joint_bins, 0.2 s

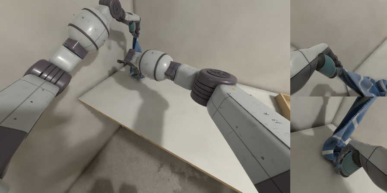R joints 112 0 -87 60 41 -75 77, 935 191 24, 5 -1 -100, 98 -17 5, 20, tips 21 38 154, 29 78 155, 6 78 154. L joints 108 32 -46 69 57 -57 -9, 1051 223 306, 45 -1 -89, -77 50 -39, 0, tips 20 -46 153, 31 -62 155, 8 -61 154. Torso joints 350. Base. Head 10 45. Camera 240 14 502, 70 12 -71, 17 -98 0

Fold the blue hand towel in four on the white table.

128 127 128 126 128 129 127 22 128 130 128 128 125 128 128 126 128 128 128 128 128 128 128 128 0 128 128 128 128 128 128 128 128 128 128 128 128 128 128 128
